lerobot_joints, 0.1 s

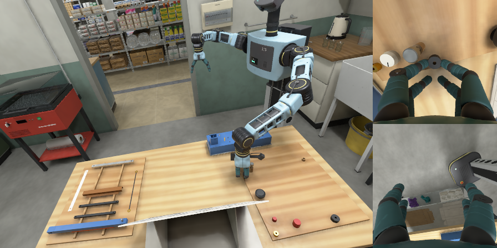R joints 111 87 -98 125 -81 101 69, 362 -340 239, 0 0 -100, -87 50 0, 112, tips 19 -66 131, 19 66 131, -19 66 131, -19 -66 131. L joints 79 48 -101 49 -83 71 59, 561 441 25, 0 0 -100, 54 84 0, 20, tips 18 18 131, 19 -18 131, -19 -13 130, -19 13 130. Torso joints 720. Base. Camera 925 904 770, -23 -77 -60, -91 39 -14
{"right_j1.pos": 111.5, "right_j2.pos": 86.8, "right_j3.pos": -97.6, "right_j4.pos": 125.5, "right_j5.pos": -80.8, "right_j6.pos": 100.6, "right_j7.pos": 69.4, "right_grip.pos": 100, "right_thumb_x.pos": 18.6, "right_thumb_y.pos": -65.9, "right_thumb_z.pos": 131.2, "right_index_x.pos": 18.6, "right_index_y.pos": 65.7, "right_index_z.pos": 131.2, "right_middle_x.pos": -18.6, "right_middle_y.pos": 65.7, "right_middle_z.pos": 131.2, "right_ring_x.pos": -18.6, "right_ring_y.pos": -65.7, "right_ring_z.pos": 131.2, "left_j1.pos": 79.3, "left_j2.pos": 47.6, "left_j3.pos": -101.4, "left_j4.pos": 49.5, "left_j5.pos": -83.0, "left_j6.pos": 70.7, "left_j7.pos": 59.0, "left_grip.pos": 18, "left_thumb_x.pos": 18.4, "left_thumb_y.pos": 17.6, "left_thumb_z.pos": 131.0, "left_index_x.pos": 18.6, "left_index_y.pos": -18.5, "left_index_z.pos": 130.9, "left_middle_x.pos": -18.6, "left_middle_y.pos": -13.4, "left_middle_z.pos": 129.6, "left_ring_x.pos": -18.6, "left_ring_y.pos": 13.3, "left_ring_z.pos": 129.7, "t1.pos": 719.6, "forward.pos": 0.0, "left.pos": 0.0, "turn_left.pos": 0.0}

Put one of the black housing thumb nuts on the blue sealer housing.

{"right_j1.pos": 111.5, "right_j2.pos": 86.8, "right_j3.pos": -97.5, "right_j4.pos": 125.5, "right_j5.pos": -80.8, "right_j6.pos": 100.6, "right_j7.pos": 69.4, "right_grip.pos": 100, "right_thumb_x.pos": 18.6, "right_thumb_y.pos": -65.8, "right_thumb_z.pos": 131.2, "right_index_x.pos": 18.6, "right_index_y.pos": 65.7, "right_index_z.pos": 131.2, "right_middle_x.pos": -18.6, "right_middle_y.pos": 65.7, "right_middle_z.pos": 131.2, "right_ring_x.pos": -18.6, "right_ring_y.pos": -65.7, "right_ring_z.pos": 131.2, "left_j1.pos": 79.4, "left_j2.pos": 47.8, "left_j3.pos": -101.4, "left_j4.pos": 49.7, "left_j5.pos": -83.1, "left_j6.pos": 70.8, "left_j7.pos": 59.0, "left_grip.pos": 3, "left_thumb_x.pos": 18.4, "left_thumb_y.pos": 2.2, "left_thumb_z.pos": 125.2, "left_index_x.pos": 18.6, "left_index_y.pos": 5.0, "left_index_z.pos": 121.0, "left_middle_x.pos": -18.6, "left_middle_y.pos": 4.7, "left_middle_z.pos": 121.4, "left_ring_x.pos": -18.6, "left_ring_y.pos": -4.7, "left_ring_z.pos": 121.5, "t1.pos": 719.6, "forward.pos": 0.0, "left.pos": 0.0, "turn_left.pos": 0.0}
